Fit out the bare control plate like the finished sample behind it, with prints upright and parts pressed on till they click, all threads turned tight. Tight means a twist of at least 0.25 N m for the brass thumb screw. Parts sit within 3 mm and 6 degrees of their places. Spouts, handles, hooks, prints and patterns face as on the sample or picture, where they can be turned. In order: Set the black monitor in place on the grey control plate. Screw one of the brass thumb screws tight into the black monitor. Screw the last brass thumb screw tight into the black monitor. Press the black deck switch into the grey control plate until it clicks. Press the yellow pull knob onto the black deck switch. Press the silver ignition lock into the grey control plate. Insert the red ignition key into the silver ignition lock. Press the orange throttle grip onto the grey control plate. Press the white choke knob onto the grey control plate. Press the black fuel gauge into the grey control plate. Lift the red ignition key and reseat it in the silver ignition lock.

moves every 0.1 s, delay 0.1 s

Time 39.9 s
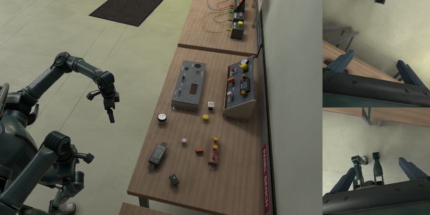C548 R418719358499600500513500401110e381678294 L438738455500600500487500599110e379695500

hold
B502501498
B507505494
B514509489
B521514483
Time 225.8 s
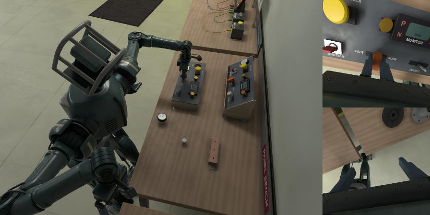C548 R461702332500600500461500408110e396681314 L534762552501600500477500403017e461707569

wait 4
L500500500500500500512
hold
hold
hold
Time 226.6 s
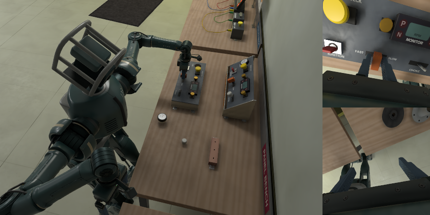C548 R461702332500600500461500408110e396681314 L534762552501600500477500403029e461707569

hold
hold
L500491500500500501500
L500481498500500501517
L500476490
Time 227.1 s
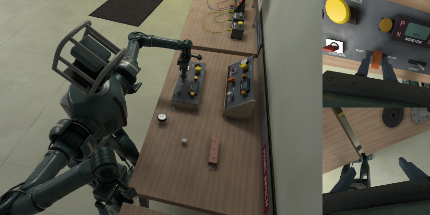C548 R461702332500600500461500408110e396681314 L534758552500600500477500403030e461707569

L499477479
L499487464
L498498451
L498506446
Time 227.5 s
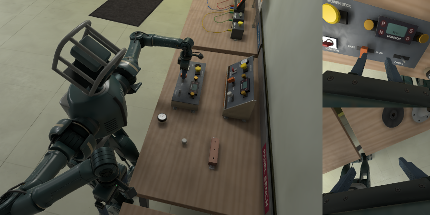C548 R461702332500600500461500408110e396681314 L533752537500600500477500403046e466706568

L498508445e527501496
L497508446e531503493
L497508446
L498508446
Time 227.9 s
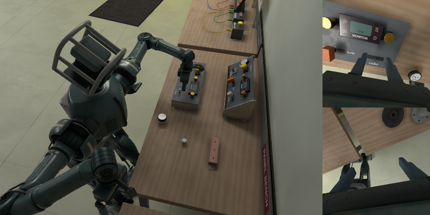C548 R461702332500600500461500408110e396681314 L532755513500600500477500403046e479706565

L498508445
L498508445
L497508446
L497508446
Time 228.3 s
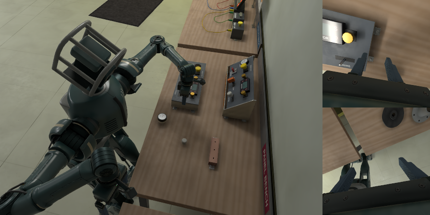C548 R461702332500600500461500408110e396681315 L531759489500600500477500403046e498707556

L497508446e544501466
L498508446e541500462
L498508445e539502457
L497509445e536504452
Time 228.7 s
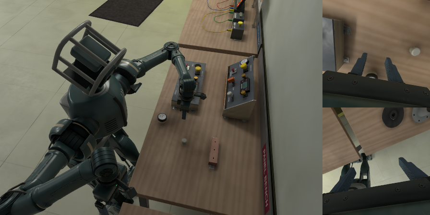C548 R461702332500600500461500408110e396681314 L530762466499600500477500403046e517708539

L497508446
L498507451
L498506457
L498505468
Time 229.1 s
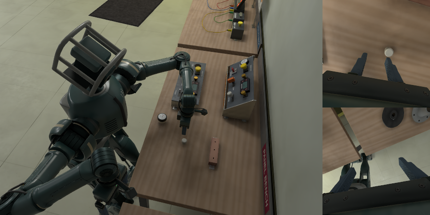C548 R461702332500600500461500408110e396681315 L529765444499600501477500403046e528710519

L499503479
L500502490
L500501497
hold
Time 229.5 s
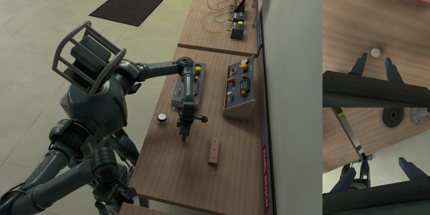C548 R461702332500600500461500408110e396681315 L529766439500600500477500403046e530711513

hold
L500506500
L500513500
L500520501
L500523501
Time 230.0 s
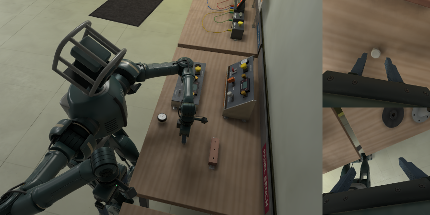C548 R461702332500600500461500408110e396681315 L529770439500600500477500403046e530713513

L500520501
L500513500
L500507500
hold
